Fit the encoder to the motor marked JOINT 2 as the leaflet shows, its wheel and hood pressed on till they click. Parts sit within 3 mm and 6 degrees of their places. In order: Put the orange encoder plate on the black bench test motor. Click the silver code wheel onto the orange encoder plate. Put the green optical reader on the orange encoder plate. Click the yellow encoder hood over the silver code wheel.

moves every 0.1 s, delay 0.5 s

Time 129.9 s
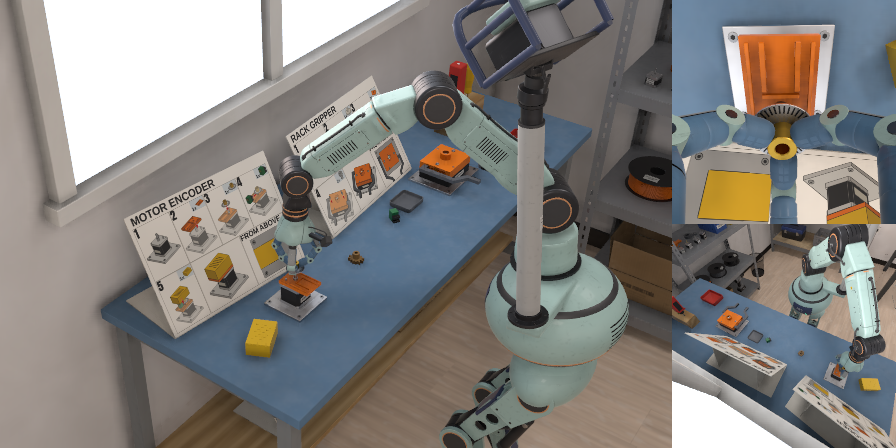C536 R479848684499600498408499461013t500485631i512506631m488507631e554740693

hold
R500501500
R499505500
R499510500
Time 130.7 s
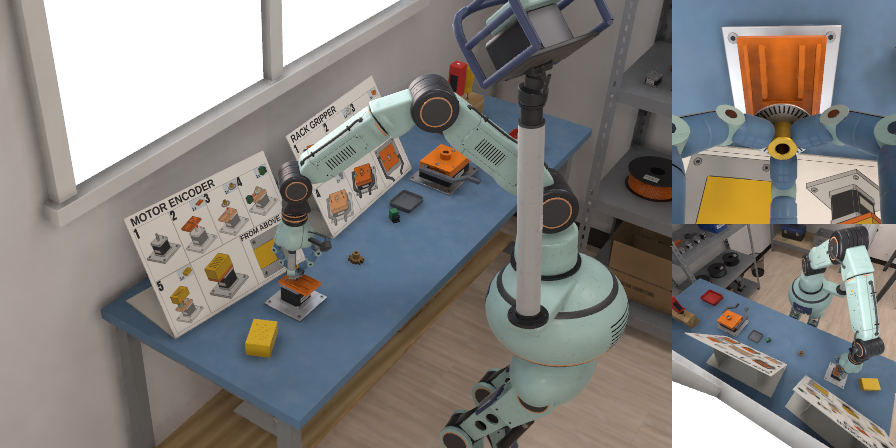C536 R478851684500600499408500461013t500484631i512506631m488506631e553742693

R499508500i489495494m510495494
R499502500t500508497i489494494m511494494
R499498500
R499496500
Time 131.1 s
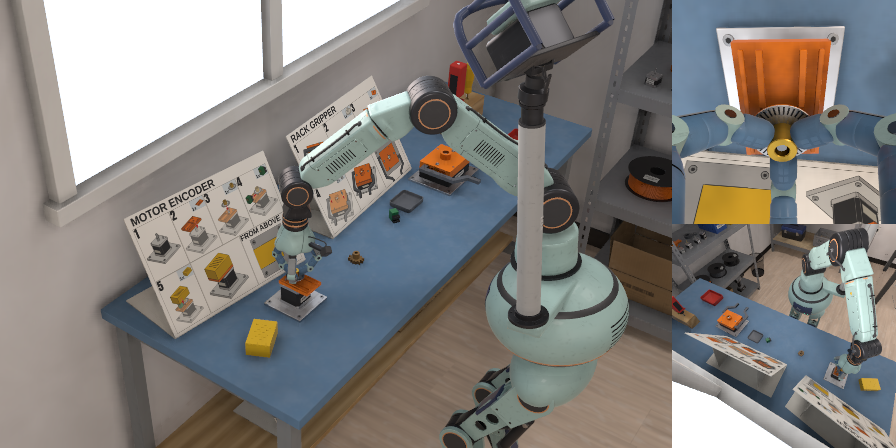C536 R478855684499600500408499461013t500484630i512506631m488506631e552743693

R499496500
hold
hold
R500499500t500506497i492496495m507496495
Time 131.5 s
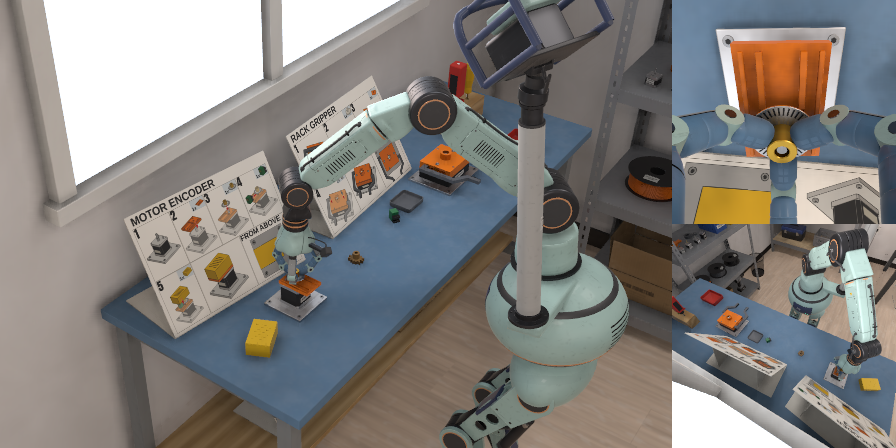C536 R479855684499600500408499461013t500484631i512506631m488506631e552743693

R500500500t500502499i497499499m502499499
Rt500499500i501500500m499500500
Rt500497500i503502500m497502500
R500495500t500495500i504503500m496502500
R501488501t500487500i512508500m487508500
R503481504500503500500t500491500i510506500m490507500
R507478510500508500500i506504500m493505500
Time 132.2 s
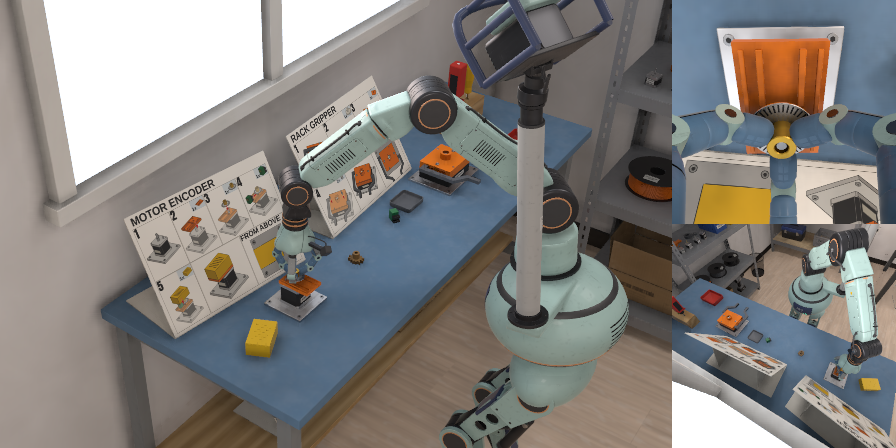C536 R478854684499600500408499461013t500483632i513506632m488506632e552743693

R517484524500519499500
R526493538500530499500
R530497545499535500500
R531498546499536500500
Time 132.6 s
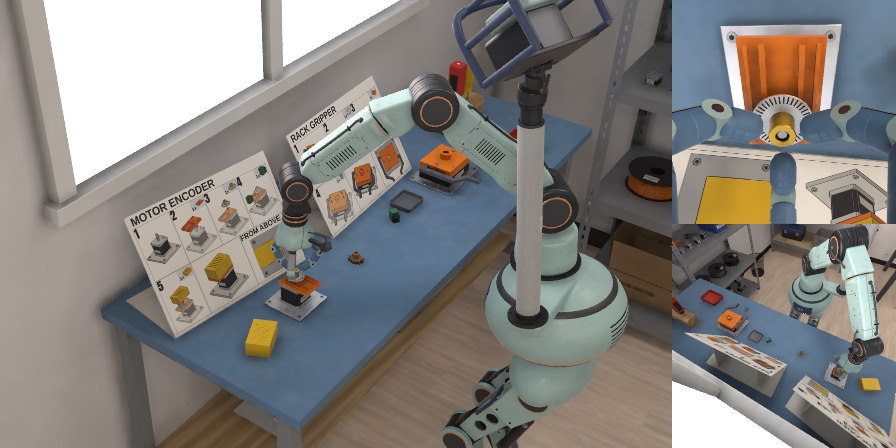C536 R479850685499600500408499461032t500474633i520511632m480511632e553741693

R532498546500536499500
R532498546500537499500
R531498546500537499500
R531499546500536499500
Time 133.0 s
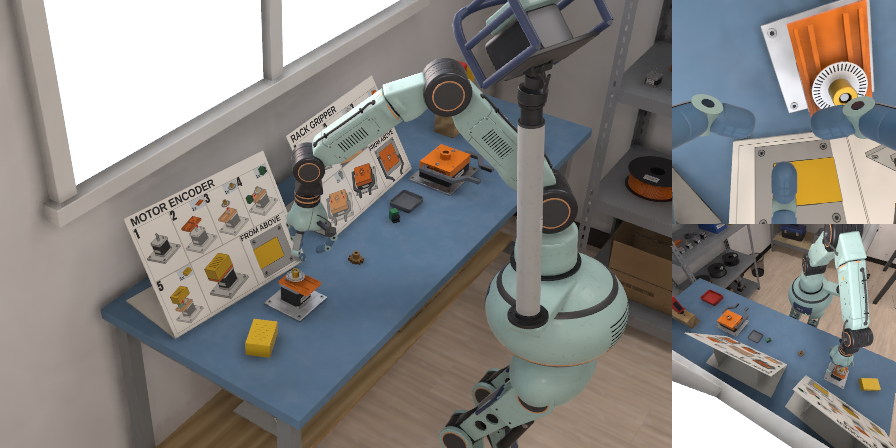C536 R489844699499600499400499501040t500471632i524514632m476514632e563732700

R531501546500538499500
R531502546500540499500
R531503545501540499500
R531503546501540499500
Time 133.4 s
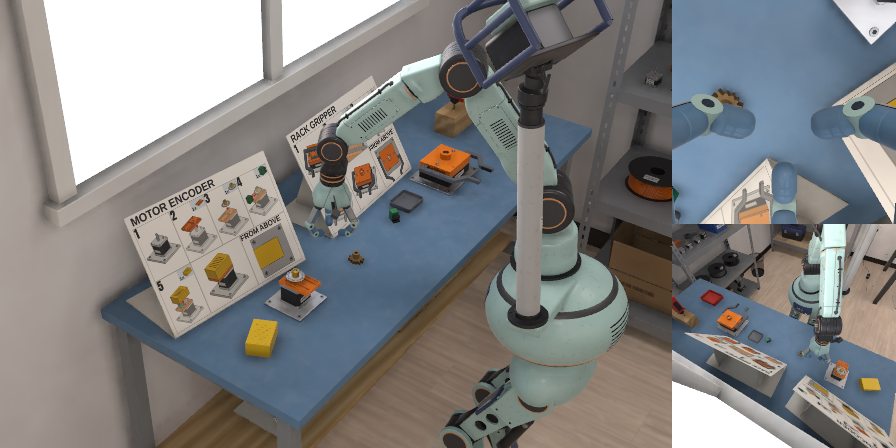C536 R501844717499600499412500548040t500471632i524514632m476514632e570727706

R531504546501541500500
R531505546501542500500
R531505546500541499500
R529506544500539499500
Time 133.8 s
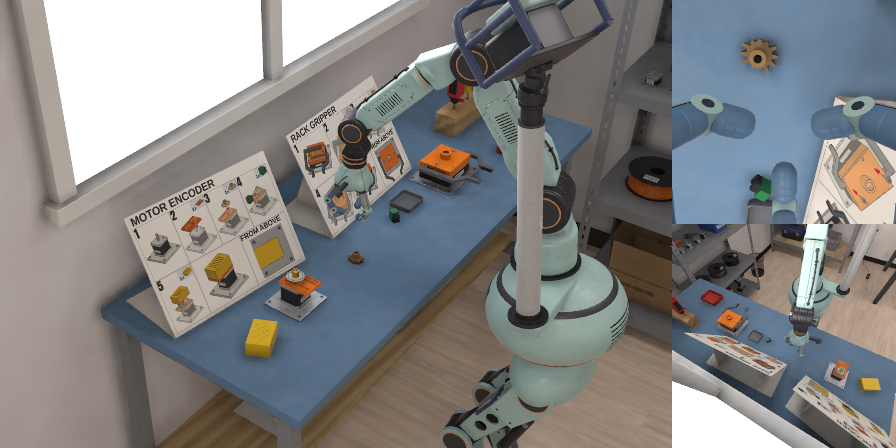C536 R515844737499600499454501589040t500471632i524514632m476514632e577724713

R525509538501534499500
R519513528501526500500
R510516515501514500500
R503515505
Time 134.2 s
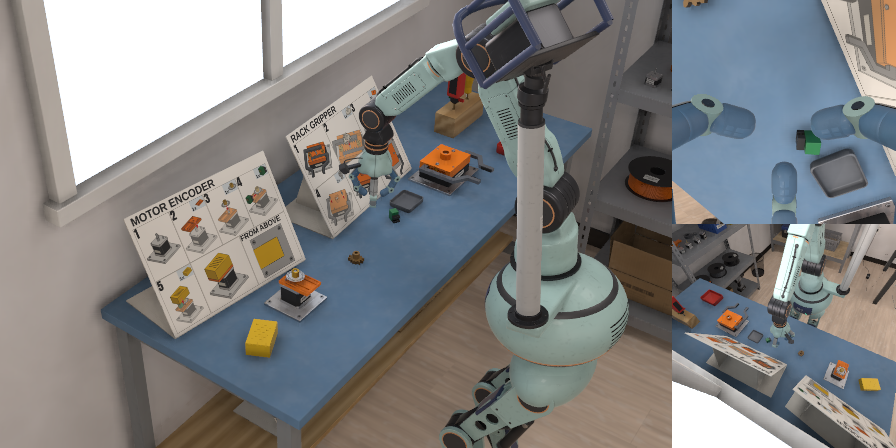C536 R529846757500600499515501599040t500471632i524514632m476514632e583723720

R500509500
hold
hold
R500500500
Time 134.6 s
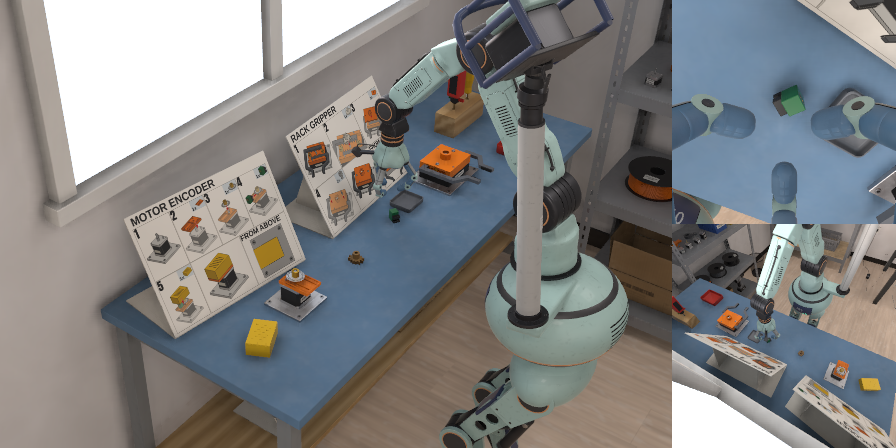C536 R540850771500600499558501582040t500471632i524514632m476514632e584725727

R500502500
R503510501500501500500
R506519502500502500500
R508525503500503500500
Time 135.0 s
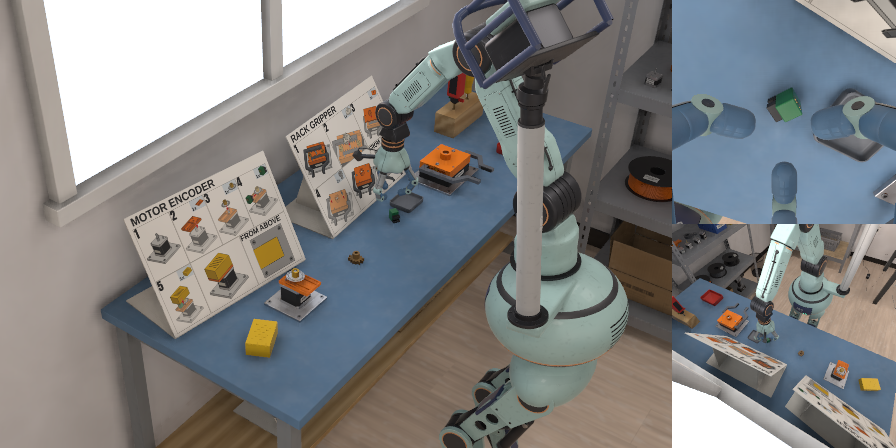C536 R540854772500600500559500581040t500471632i524514632m476514632e583727729

R507527503
R504525502500501500500
R502520501
R501515500
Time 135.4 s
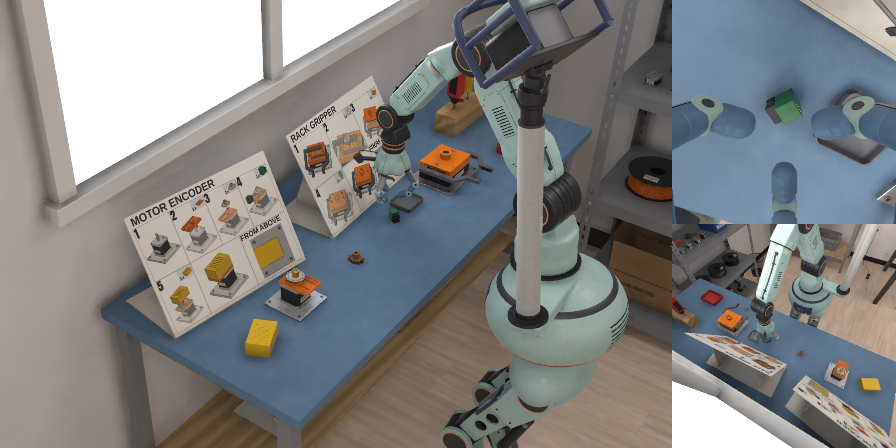C536 R541857772500600500559500581040t500471632i524514632m476514632e582727730

R500511500
R500506500
hold
hold
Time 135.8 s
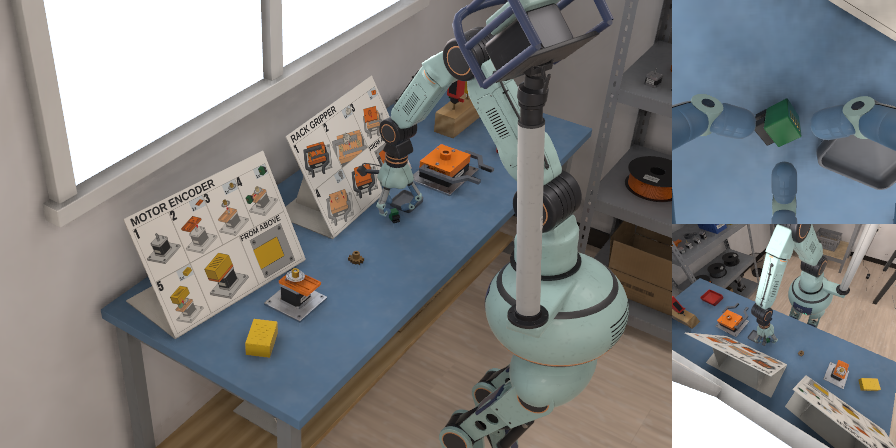C536 R543867773500600500561500579040t500471632i524514632m476514632e579732735

Rt500507500i495497500m505497500
Rt500513500i490494500m510494500
Rt500512500i490494500m510494500
Rt500499499i499500499m501499499
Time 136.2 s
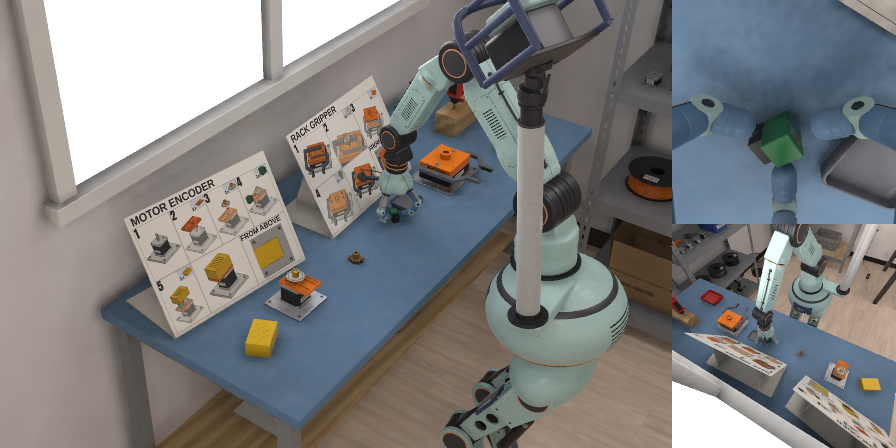C536 R543872773500600500561500579040t500471632i524514632m476514632e576735737

Rt500499498i498499498m503498497
Rt500503497i495498496m506496495
R500499500t500506497i492496495m508495495
R500493500t500506498i494496497
R499485499t500507497m507494496
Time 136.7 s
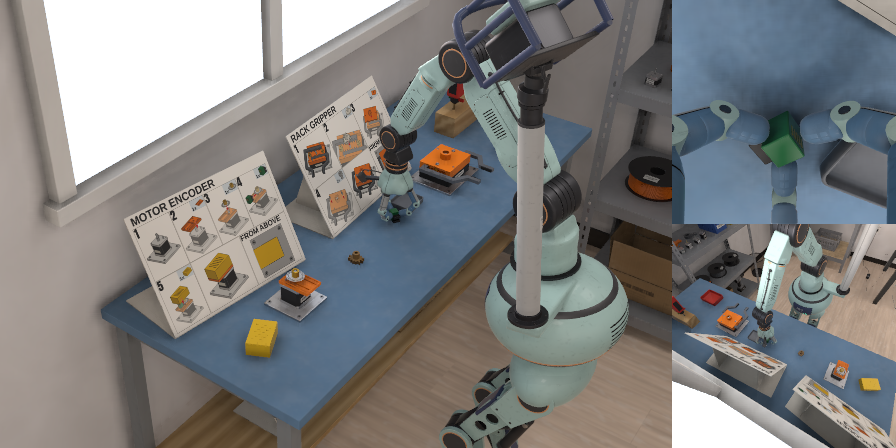C536 R543871773500600500561500579022t500482633i516509632m483511633e576735737

R498479495500496500500t500505498i498498500m505495498
R495477489500488500500m505495497
R487482475500474500500
R479487462500460500500
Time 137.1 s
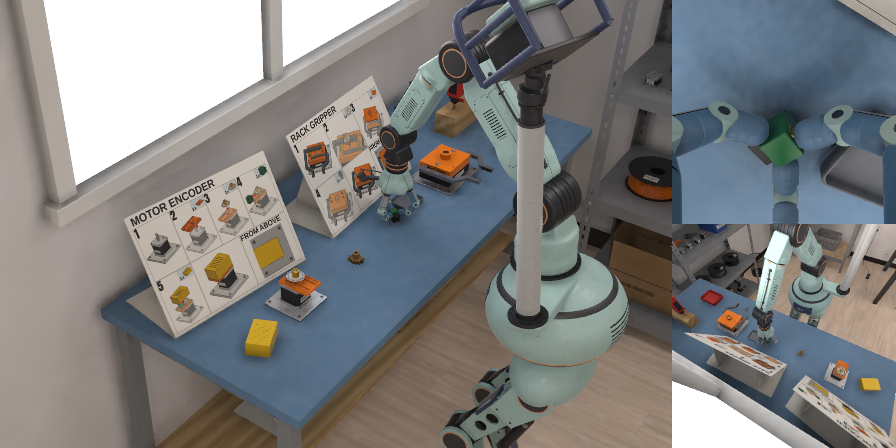C536 R543871773500600500561500579020t500481632i513508630m484510631e576735737

R476489457500453499500t500505497i497498498m506494496
R476488456500450499500t500506496i496498497m506494495
R476488456499451500500t500507496i495497497m507493494
R476488455499451500500
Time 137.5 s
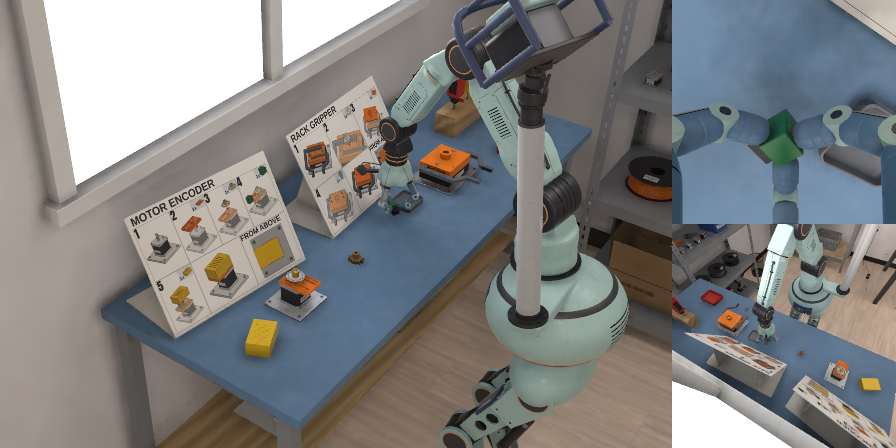C536 R542863771500600500555500584019t500481632i513508631m485510632e580730732

R475489454499450500500
R475489454499450500500i496497498
R475488455499451500500
R476488455500450500500
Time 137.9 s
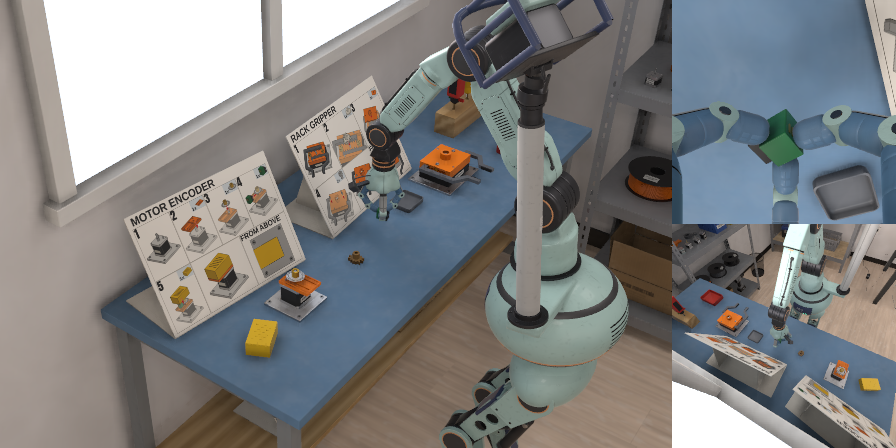C536 R532857753501600501490499600019t500481632i513508630m485510632e579726722

R475489456500450500500
R475489455499451500500
R475488455499451499500
R475488455500450500500
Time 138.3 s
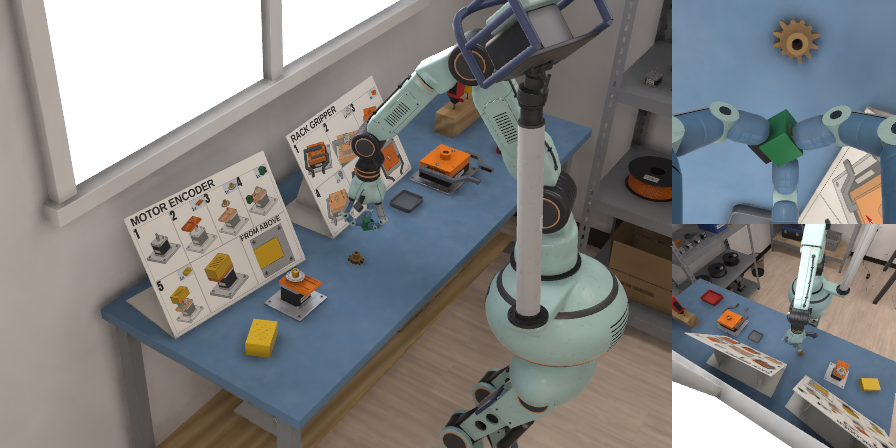C536 R521852733500600501425500566019t500481632i513508630m484510632e577725713

R476489455500450500500
R476488455499451500500
R476488456499451500500m507492494
R476490457500452500500
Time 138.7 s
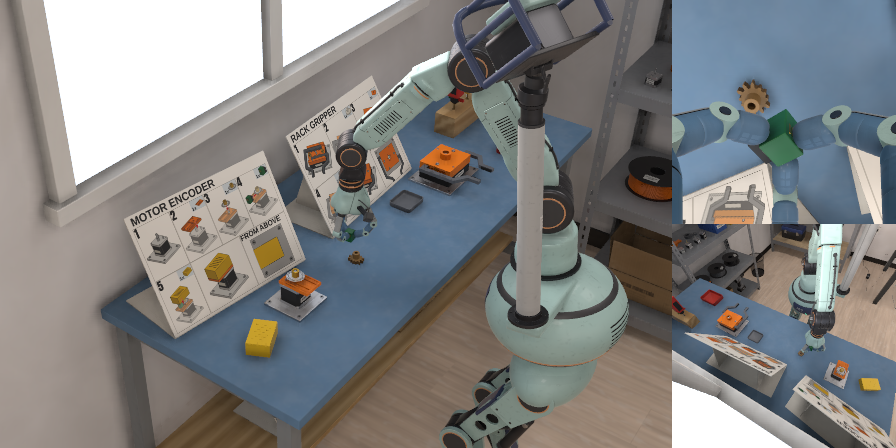C536 R510847714500600501400500497019t500481632i513508631m484510632e574725706

R480496463500459500500
R484503472500469500500
R492510485499483500500
R498513496
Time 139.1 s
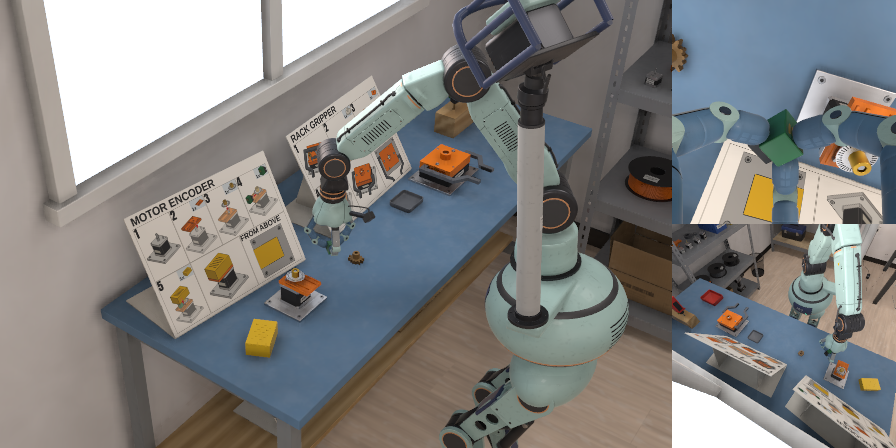C536 R499842694500600500430501429019t500481632i513508631m484510632e569727698

R500509500t500506496i498499499m505493495
Rt500505496i500500501m504493496
hold
Ri500499500
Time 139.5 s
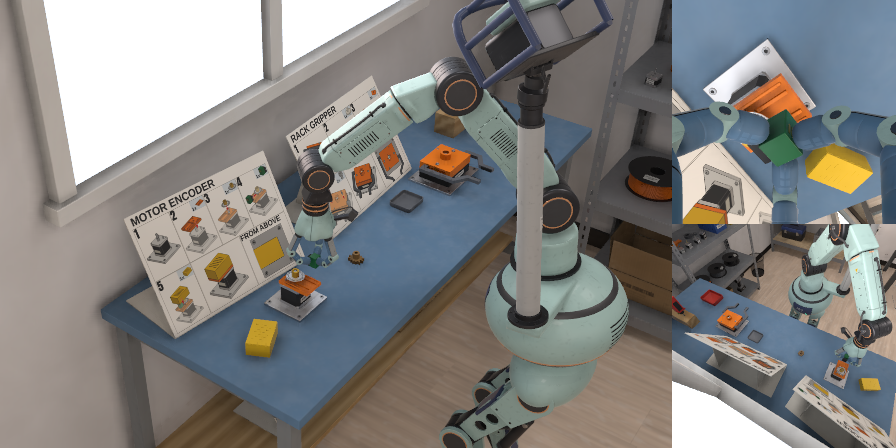C536 R490840678501600501484501401019t500481632i513508631m484510632e563731691

R500501501
R499506501498501502500
R499511500496502503500
R499514501494503504500
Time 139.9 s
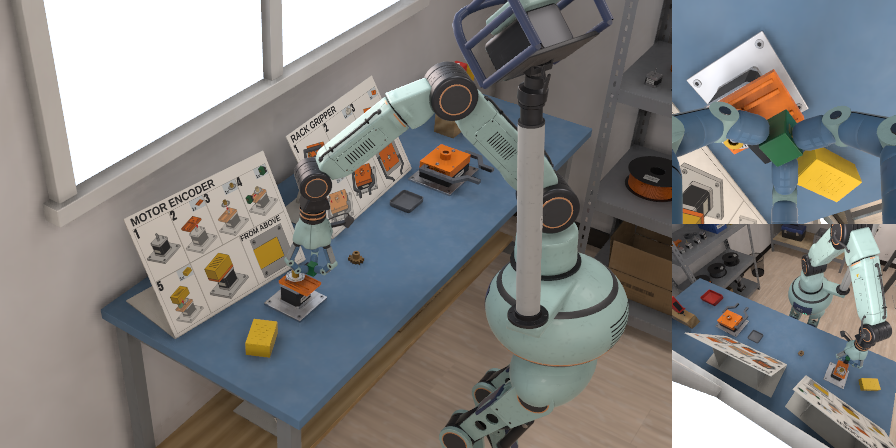C536 R489844677500600500488500401020t500481632i513508631m484510632e561733691

R499515501494503504500
R499512500496502503500
R500509500497502502500
R500506501
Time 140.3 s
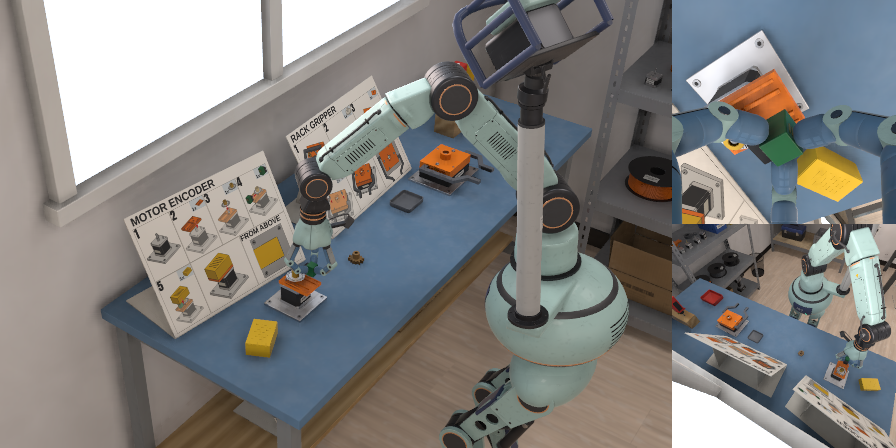C536 R489845677499600499488498401020t500480632i513508631m484509632e561733691

R501504502
R501503501501500499500
R500501500503500498500
R499501499506500496500
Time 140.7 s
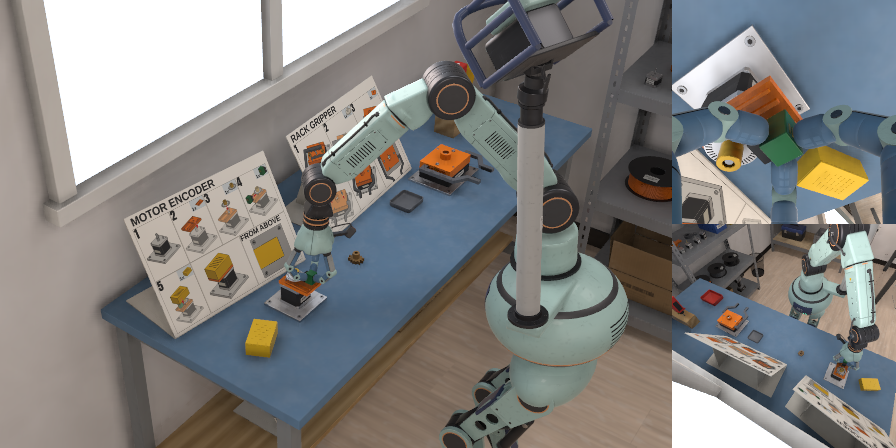C536 R488851677494599491484490402020t500480632i513508631m484509632e560734693

R499501499507500495500
R499501499506500496500
R499500499505500497500t500506497i499499499m505493495
hold
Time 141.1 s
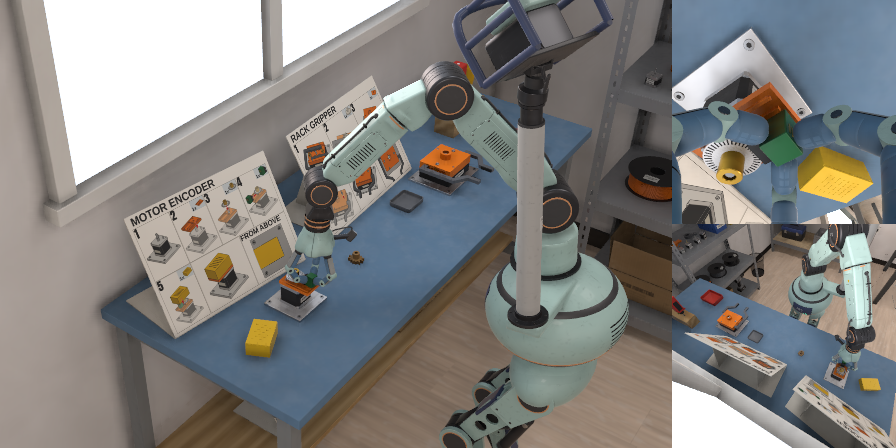C536 R488853678493599491483490402020t500480632i513508631m484509632e560734693

Rm506493495
Rt500507496
hold
Ri498498499
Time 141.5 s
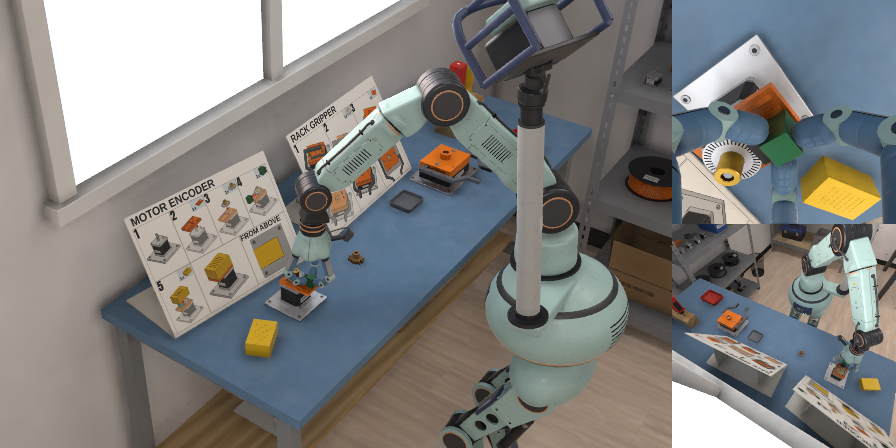C536 R488854677500600499483499402020t500480632i513508631m484509632e557737691

R498500501498499500500m506492495
R496499502497499500500
R496499502497500500500
R496500503
R496500503
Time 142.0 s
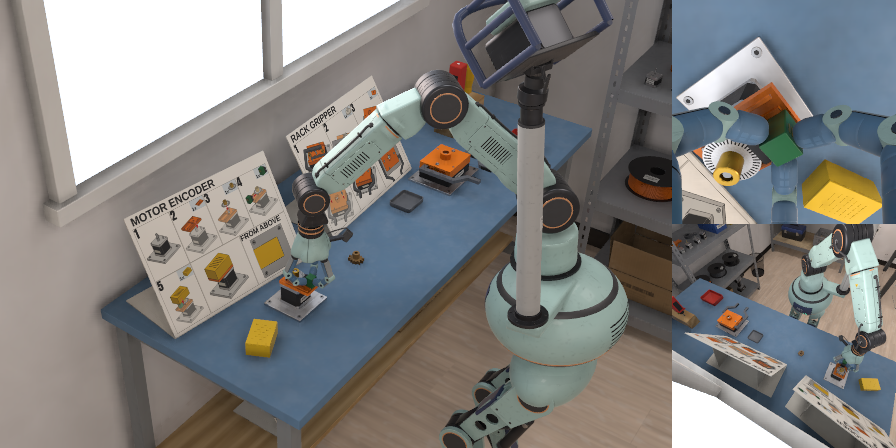C536 R488854677501600501483502402020t500480632i513508631m484510632e557738690

R496500502
hold
R499500501
hold
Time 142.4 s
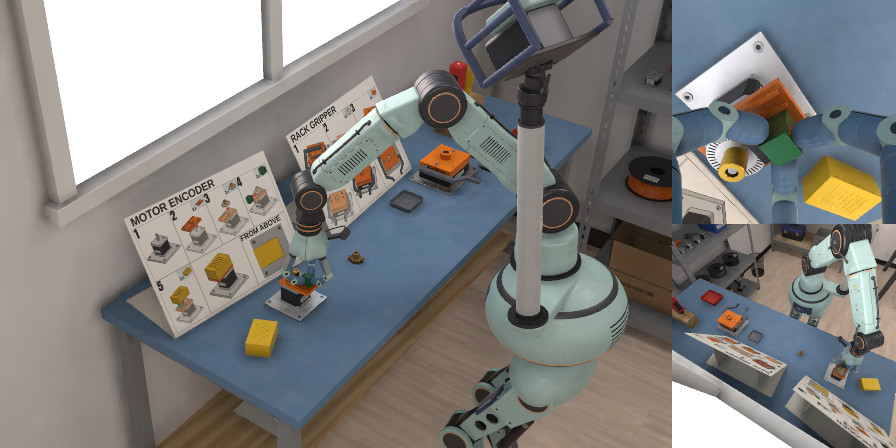C536 R487853678501600498483498401020t500480632i513507631m484510632e556738691

hold
Rt500506497i499499499m505494496
Rt500502499i499500500m502498499
Rt500499500i501501500m499500500
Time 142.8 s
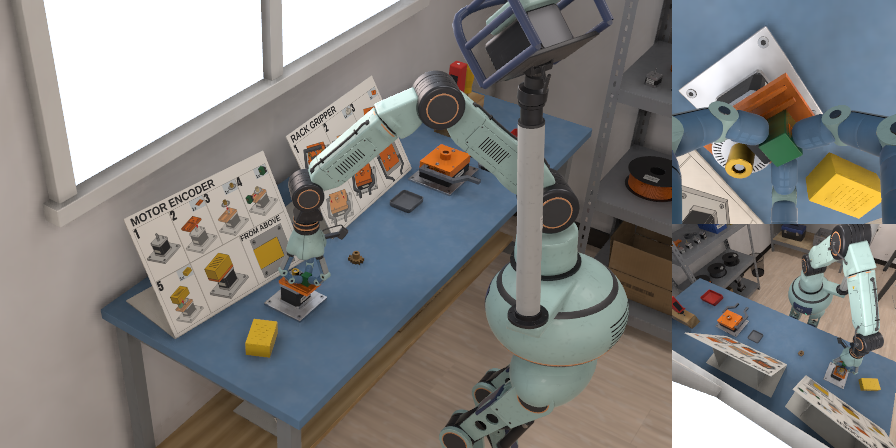C536 R486853679501600498483498401019t500480632i513507631m484510632e555739691

Rt500496500i503501500m497502500
Rt500494500i505502500m495503500
Rt500494500i508504501m494503500
Rt500497500i507504501m496502500
hold
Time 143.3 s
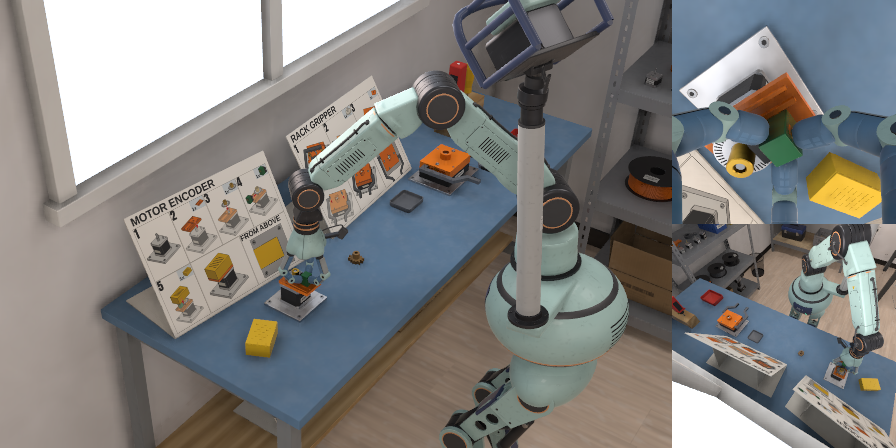C536 R486853679501600498483498401019t500480632i513508631m484510632e555739692

hold
hold
R500499500
R500495500
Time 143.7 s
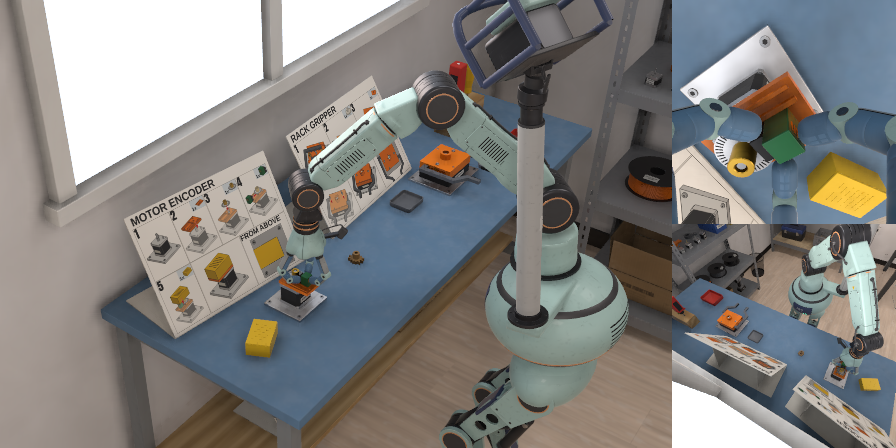C536 R485853679501600498483498401030t500475632i518510631m480512632e555739692

R500490500
R500486500
R500484500
R501485500
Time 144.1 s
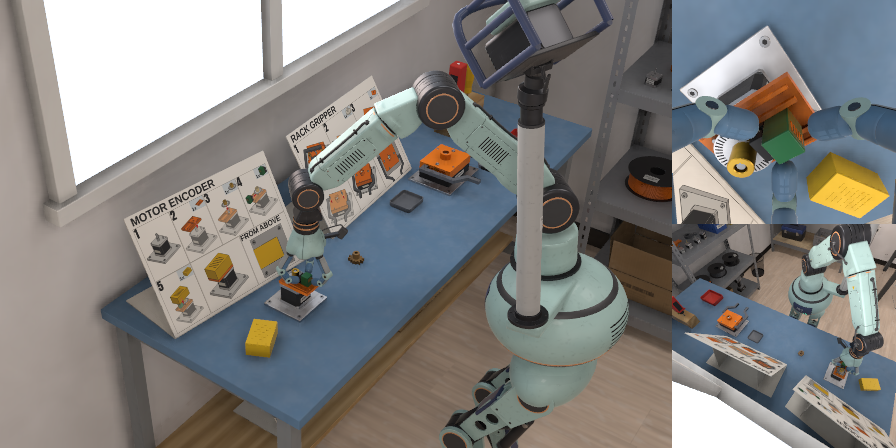C536 R486853679501600498483498401036t500474632i522513632m478513632e555739692

R500488500
R500493500
hold
hold
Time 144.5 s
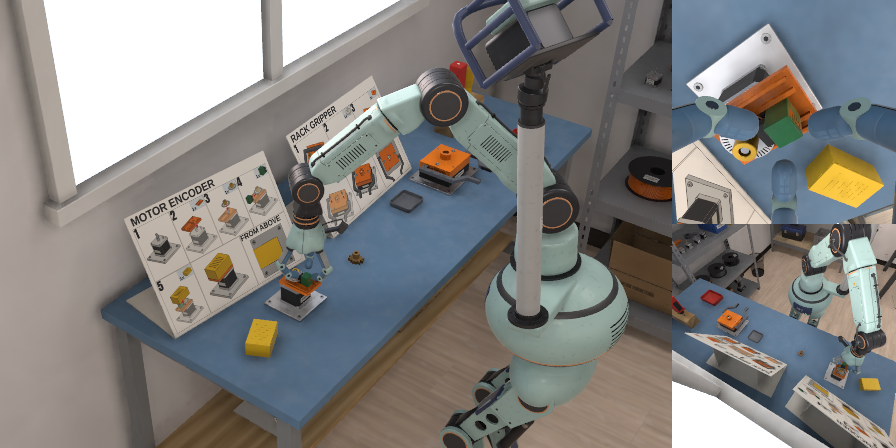C536 R485849679501600498483498401036t500474632i522513632m478513632e557737692

hold
R495498493t500493503i510506507m490506507
R490496487501500500500t500487510i520512514m480511514
R486494483t500479513
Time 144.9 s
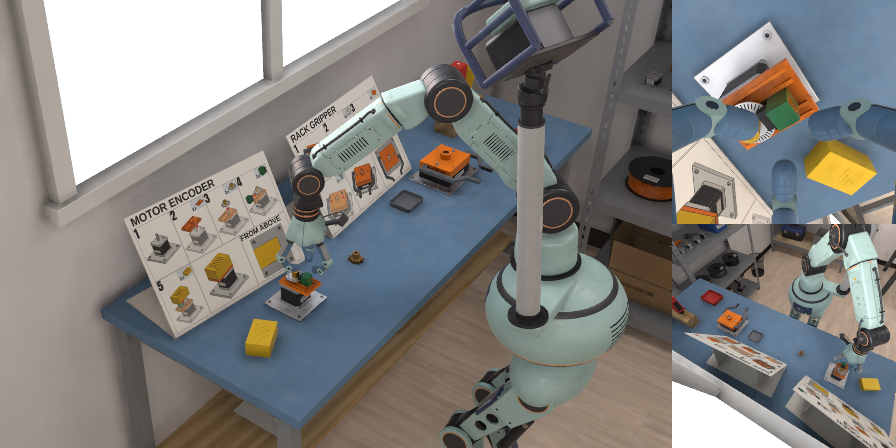C536 R486844679501600498483498401036t500474632i522513632m478513632e559735692

R485493481i512507507m488506507
R485494480
R485495480
R484497480501500500500
R484498480t500498500
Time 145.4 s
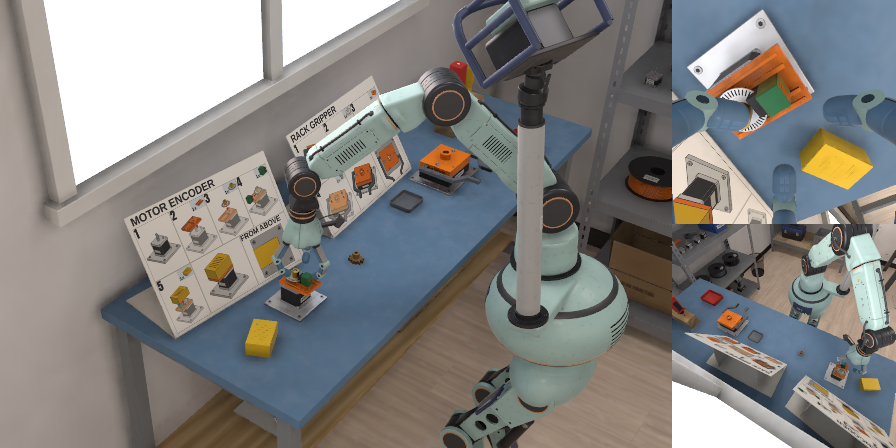C536 R483843676501600499483499401064t500464640i536521643m464521643e558736690

R484499480
R485501480500500501500
R484503480
R485504481
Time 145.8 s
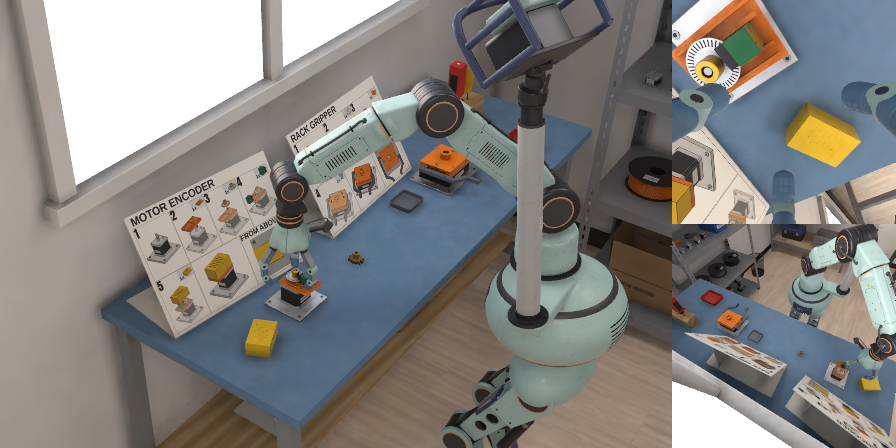C536 R475841666501600499483500401084t500451646i544525647m456525647e553742685

R487509484
R490514488500501501500
R495515493
R498513497500500500500
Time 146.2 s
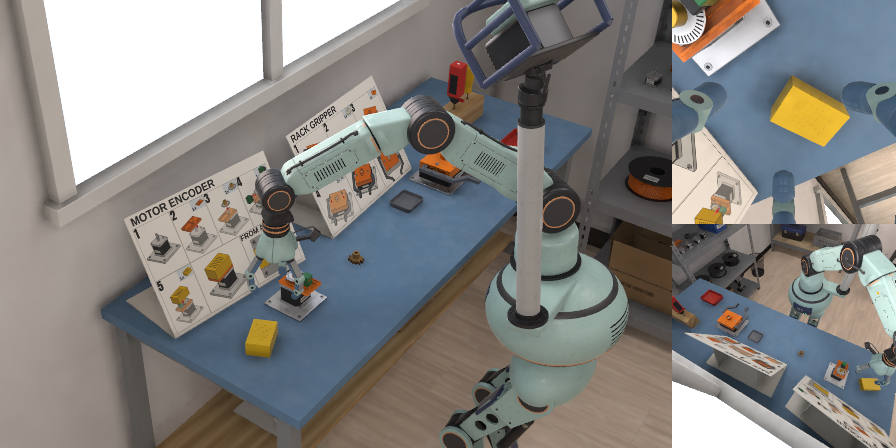C536 R469841658501600500483500401085t500450647i544525647m456525647e549748681

R500508500
hold
hold
hold
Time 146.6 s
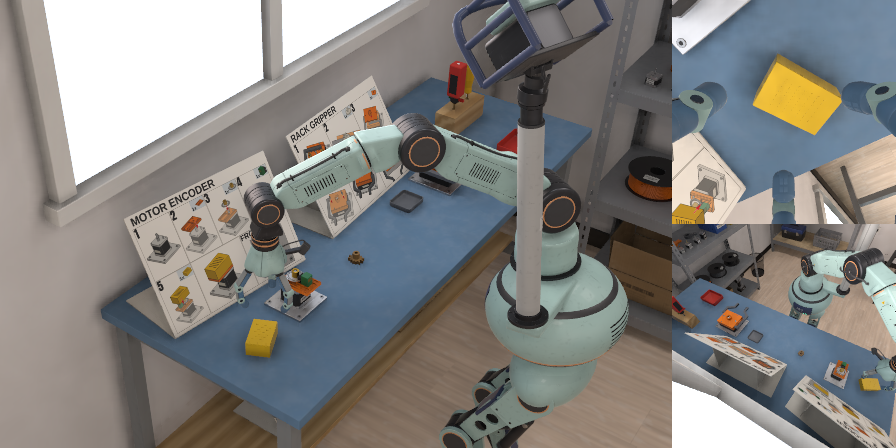C536 R464845652501600500483500402085t500450647i544525647m456525647e544756676

R498509499
R496518497500500501500
R494524497
R494526497
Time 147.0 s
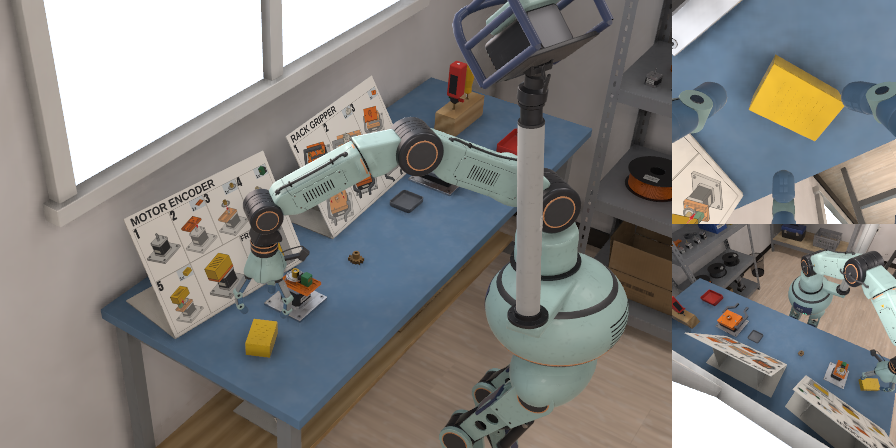C536 R464848652501600500483500401085t500450647i544525647m456525647e543758676

R496526498
R498523499
R500519500
R500515500
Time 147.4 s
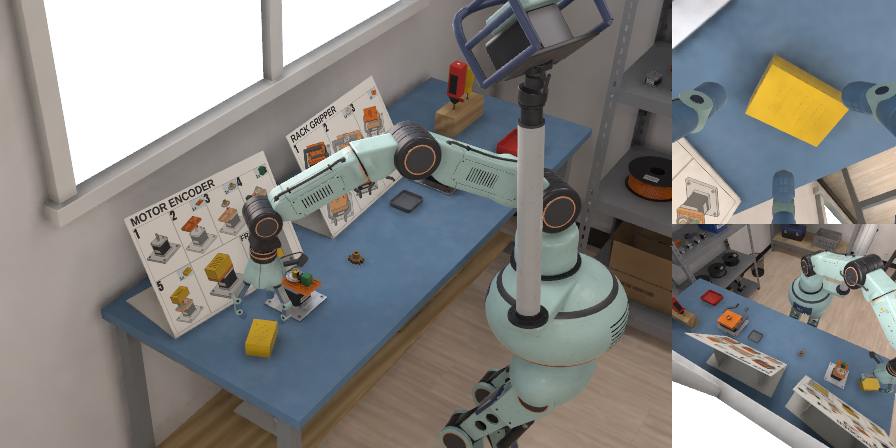C536 R463853651500600500483500401085t500450647i544525647m456525647e542760675

R500512500
R500510500
R500506500
hold
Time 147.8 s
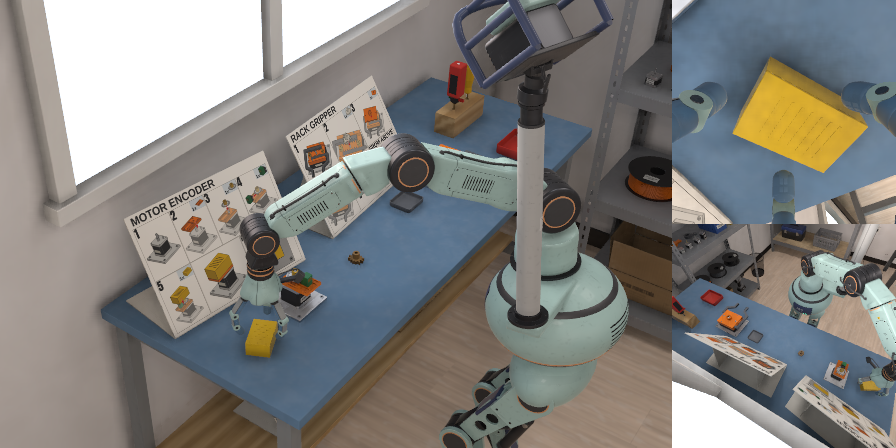C536 R461864651500600500483500401085t500450647i544525647m456525647e539767674

hold
Rt500506500i495497500m505498500
Rt500512493i490494493m510494493
Rt500512492i490494492m510494492
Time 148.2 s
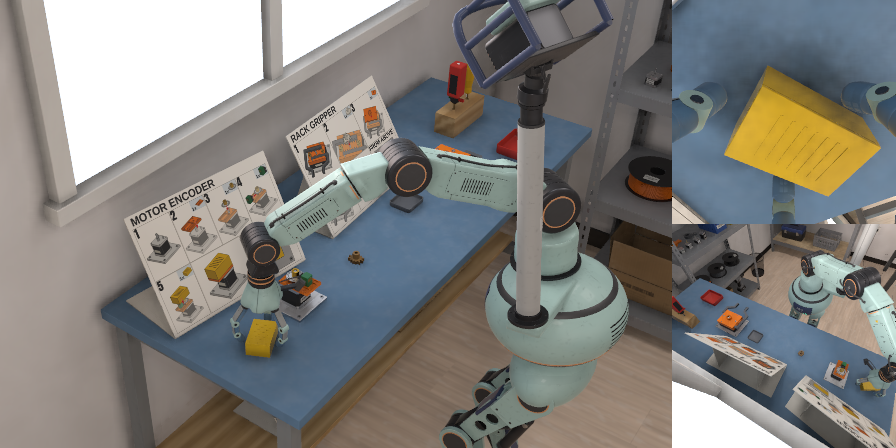C536 R461869651500600500483500401085t500450647i544525647m456525647e538770674

Rt500511489i488493487m511494487
Rt500512492i499500500m501500500
Rt500510497i495498500m505498500
Rt500508502i486492498m515492498
Rt500507502i475486490m525486490
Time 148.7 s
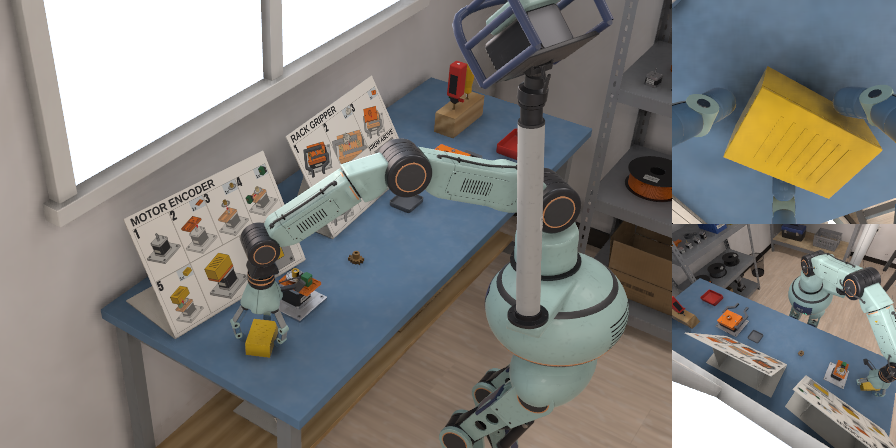C536 R461869651500600500483500402067t500459643i536521643m464521643e538770674

R500499500t500510499i474486488m527486488
R500493500t500512496i474489489
R500486500t500513495i474491489m525491489
R501479501500498500500
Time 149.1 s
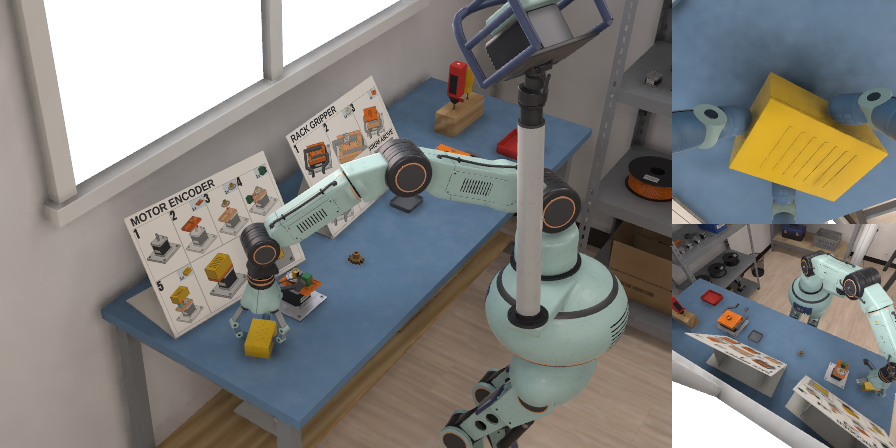C536 R461869651500600500483500402057t500469636i534520640m466520640e538770674

R503473504500495500500
R506467512500486500500i474491489m526491489
R510463520500476500500
R513460525500470500500
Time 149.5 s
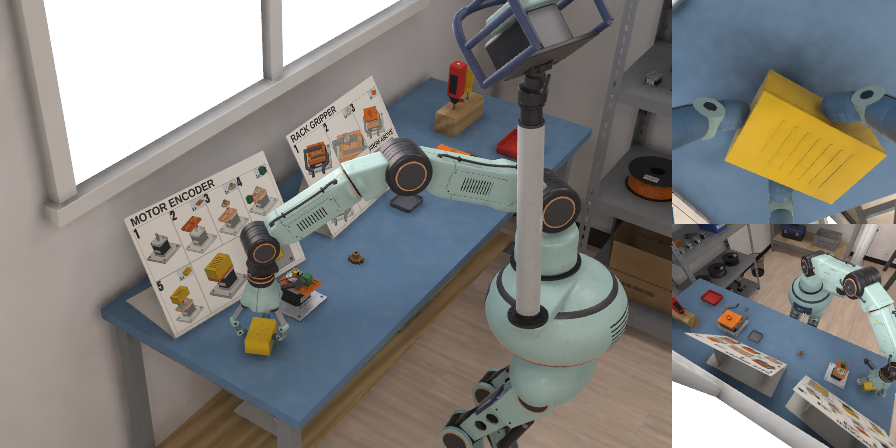C536 R461867651500600500483500402054t500467640i533516640m467516640e538770674

R514458527500467499500
R515461529501466499500
R516467533501466499500i473492489m526491489
R520478539500467499500
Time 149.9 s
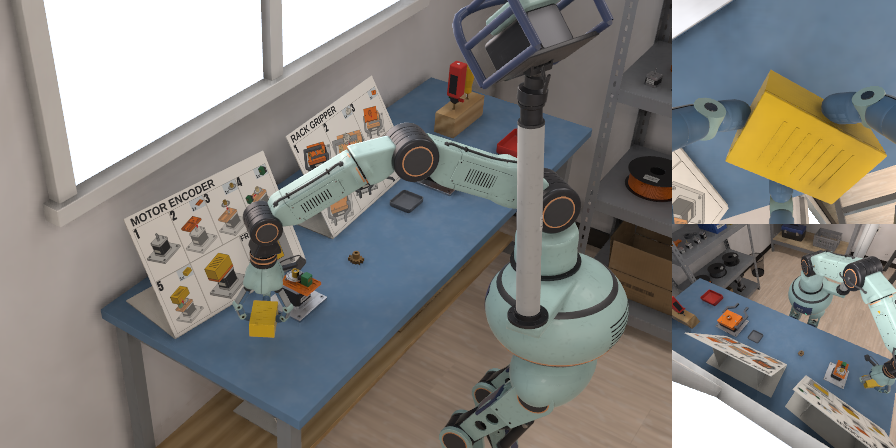C536 R463855654499600500498500400054t500468640i533516640m467516640e541762676

R521491542500470500500
R518503535500476500500
R513511525501483499500i474492489m526492489
R506514513501492499500
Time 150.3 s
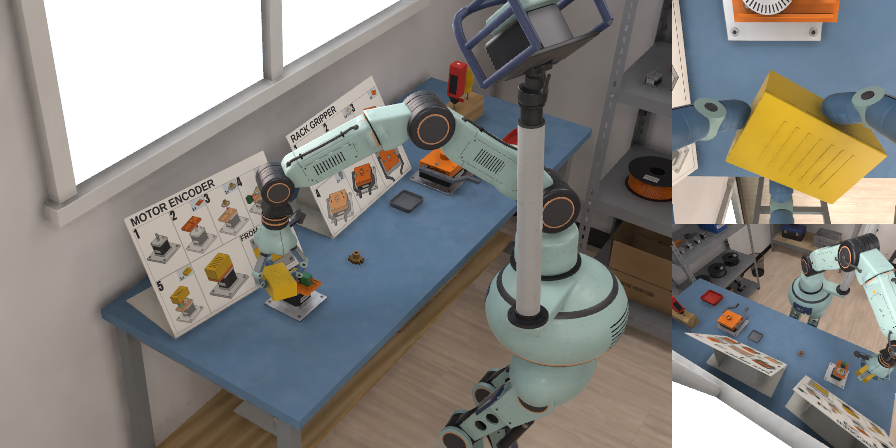C536 R469837666499600500546500411054t500468640i533516640m467516640e549747683

R501513504500498500500
R500508500
hold
hold
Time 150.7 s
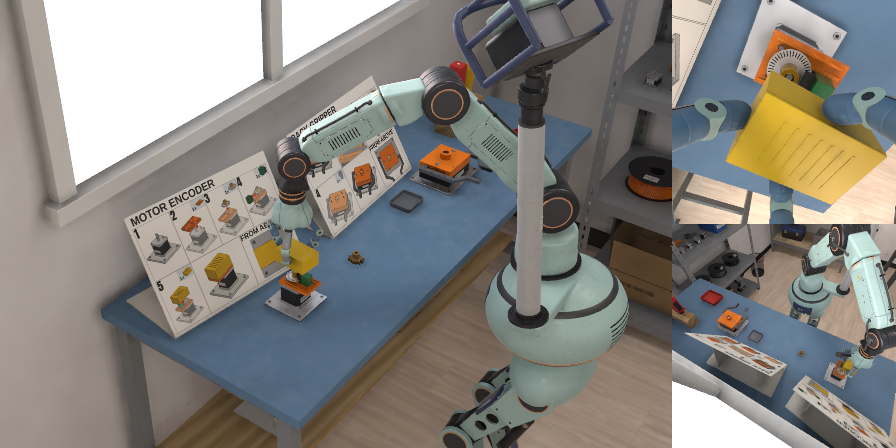C536 R478835682500600499578499437054t500468640i533517640m467517640e558737692

R499507500501499500500
R499515501501499501500t500511496i473492489m527493489
R499517501
R500515500
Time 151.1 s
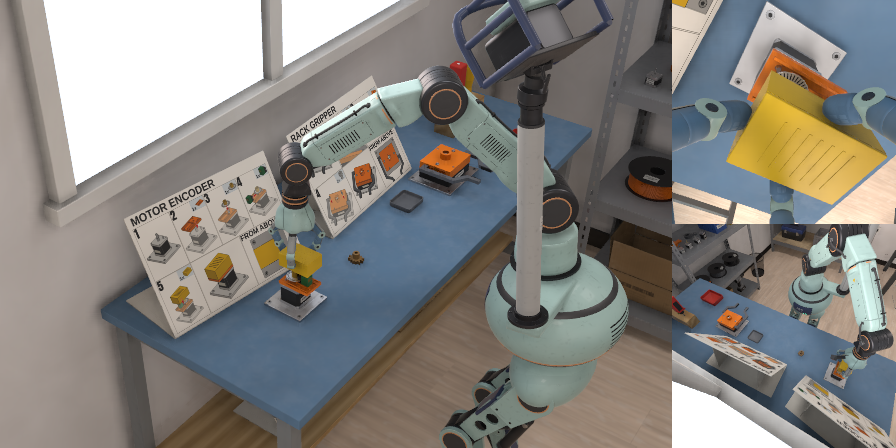C536 R479839684500600499580500441054t500469640i532517640m467517640e557737693

R500513500
R500512500
R500507500t500510496i473493489
hold
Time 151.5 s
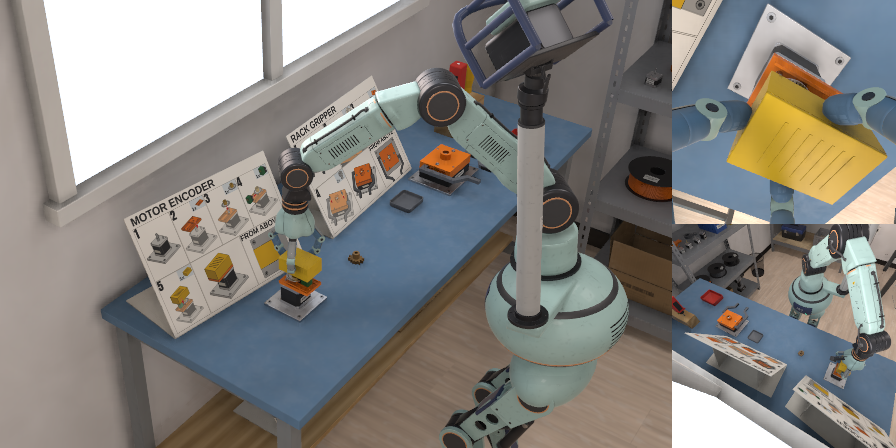C536 R479844684499600500581501441054t500469640i533517640m467517640e556738693

hold
hold
hold
R500502500
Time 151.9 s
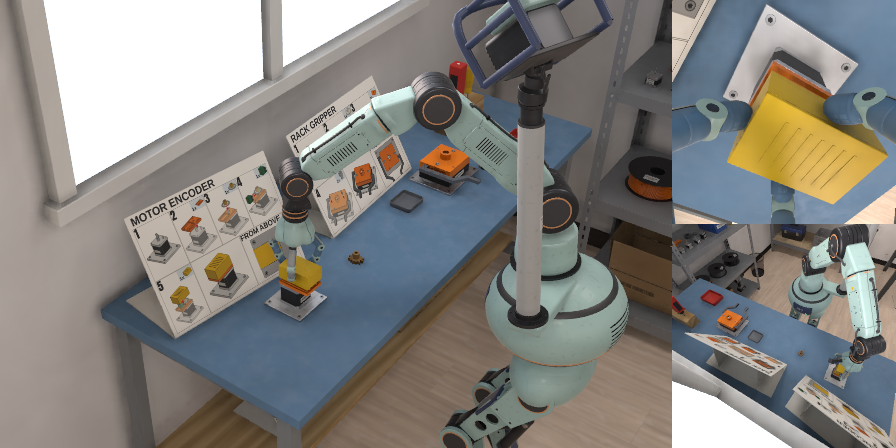C536 R479849684499600500581501441054t500469640i533518640m467518640e554740693

R500505501
R500506501
R500506500t500509496i473493489m527493489
R500506500
R500507500
R500510500
